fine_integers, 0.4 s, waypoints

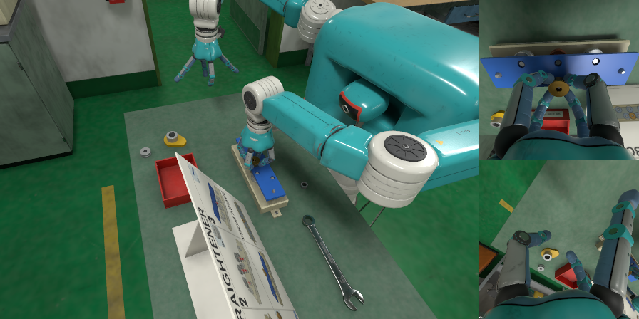R 361 -383 161, 0 -1 -100, 24 97 -1, 37, tips 0 -25 123, 94 0 111, 0 25 123, -94 0 110. L 390 -86 78, -1 -1 -100, -48 88 0, 26, tips 0 19 122, 19 0 122, 0 -20 123, -20 0 122. Base. Camera 724 286 640, -40 -53 -75, -83 56 5
36142,-38320,16142,3763,31141,-155,3710,0,-2527,12311,9401,0,11054,0,2522,12287,-9434,0,11027,38974,-8574,7812,7786,-30350,48,2558,0,1885,12231,1941,0,12225,0,-2012,12265,-1956,0,12221,0,0,0

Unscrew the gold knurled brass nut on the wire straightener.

36129,-38309,16158,3763,31139,-158,3698,0,-2535,12310,9731,0,10729,0,2557,12297,-9641,0,10830,38968,-8487,7840,16860,-26409,71,988,0,268,11334,-500,0,10786,0,533,10735,478,0,10791,0,0,2
